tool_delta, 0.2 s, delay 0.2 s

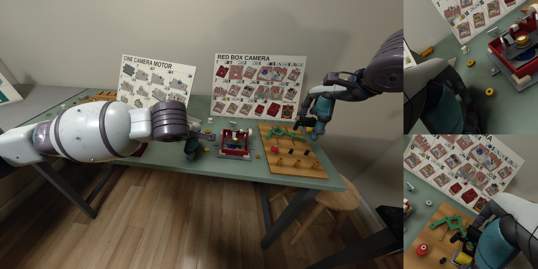R 349 285 403, 1 100 1, 15 -1 99, 56, tips 22 6 154, 22 110 155, 9 55 79. L -33 418 416, 1 100 4, -15 4 -99, 9, tips 24 -35 134, 27 -75 136, 9 -55 85. Base. Head 9 39. Camera 422, 0 63 78, 100 0 0

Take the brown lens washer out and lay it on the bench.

R500500500500500500485t500513500i501487501m500500501 L500500504500500500497t500499499i501503499m500500500 B500500500 E500500
